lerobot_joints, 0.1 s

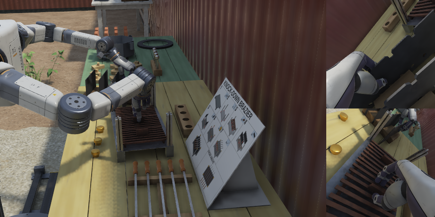R joints 68 27 -71 80 97 -67 -49, 566 -26 87, 1 2 -100, -6 100 2, 24, tips 15 27 124, 24 66 125, 6 66 125, -10 40 66, -21 39 60. L joints 51 78 -62 104 79 -40 0, 544 377 86, 7 -3 -100, -91 41 -8, 0, tips 16 -42 124, 20 -55 126, 4 -52 124, -13 -49 122, -27 -50 109. Torso joints 653. Base. Camera 501 -1454 732, 11 91 -39, 99 -12 -2
{"right_j1.pos": 68.1, "right_j2.pos": 27.2, "right_j3.pos": -71.4, "right_j4.pos": 80.4, "right_j5.pos": 96.8, "right_j6.pos": -67.2, "right_j7.pos": -49.2, "right_grip.pos": 25, "right_thumb_x.pos": 14.9, "right_thumb_y.pos": 27.1, "right_thumb_z.pos": 123.9, "right_index_x.pos": 23.8, "right_index_y.pos": 66.4, "right_index_z.pos": 125.3, "right_middle_x.pos": 6.2, "right_middle_y.pos": 66.3, "right_middle_z.pos": 125.4, "right_ring_x.pos": -10.2, "right_ring_y.pos": 39.9, "right_ring_z.pos": 66.0, "right_little_x.pos": -21.3, "right_little_y.pos": 39.0, "right_little_z.pos": 59.7, "left_j1.pos": 50.8, "left_j2.pos": 77.8, "left_j3.pos": -62.3, "left_j4.pos": 103.8, "left_j5.pos": 79.5, "left_j6.pos": -39.8, "left_j7.pos": 0.4, "left_grip.pos": 0, "left_thumb_x.pos": 16.0, "left_thumb_y.pos": -42.3, "left_thumb_z.pos": 123.8, "left_index_x.pos": 20.2, "left_index_y.pos": -54.9, "left_index_z.pos": 126.0, "left_middle_x.pos": 4.4, "left_middle_y.pos": -52.5, "left_middle_z.pos": 124.4, "left_ring_x.pos": -13.2, "left_ring_y.pos": -48.9, "left_ring_z.pos": 121.6, "left_little_x.pos": -27.4, "left_little_y.pos": -50.1, "left_little_z.pos": 108.9, "t1.pos": 652.9, "forward.pos": 0.0, "left.pos": 0.0, "turn_left.pos": 0.0}

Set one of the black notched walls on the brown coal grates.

{"right_j1.pos": 69.4, "right_j2.pos": 29.3, "right_j3.pos": -70.5, "right_j4.pos": 83.3, "right_j5.pos": 96.8, "right_j6.pos": -67.8, "right_j7.pos": -45.7, "right_grip.pos": 25, "right_thumb_x.pos": 14.9, "right_thumb_y.pos": 27.2, "right_thumb_z.pos": 123.9, "right_index_x.pos": 23.9, "right_index_y.pos": 67.3, "right_index_z.pos": 125.5, "right_middle_x.pos": 6.1, "right_middle_y.pos": 66.4, "right_middle_z.pos": 125.4, "right_ring_x.pos": -10.2, "right_ring_y.pos": 40.0, "right_ring_z.pos": 66.0, "right_little_x.pos": -21.1, "right_little_y.pos": 38.9, "right_little_z.pos": 59.7, "left_j1.pos": 54.4, "left_j2.pos": 78.9, "left_j3.pos": -62.1, "left_j4.pos": 105.4, "left_j5.pos": 80.6, "left_j6.pos": -42.9, "left_j7.pos": 1.3, "left_grip.pos": 0, "left_thumb_x.pos": 20.8, "left_thumb_y.pos": -80.1, "left_thumb_z.pos": 101.2, "left_index_x.pos": 19.4, "left_index_y.pos": -30.3, "left_index_z.pos": 113.8, "left_middle_x.pos": 4.8, "left_middle_y.pos": -43.4, "left_middle_z.pos": 119.5, "left_ring_x.pos": -11.6, "left_ring_y.pos": -43.2, "left_ring_z.pos": 118.7, "left_little_x.pos": -27.3, "left_little_y.pos": -50.1, "left_little_z.pos": 108.9, "t1.pos": 655.1, "forward.pos": 0.0, "left.pos": -0.2, "turn_left.pos": 0.0}
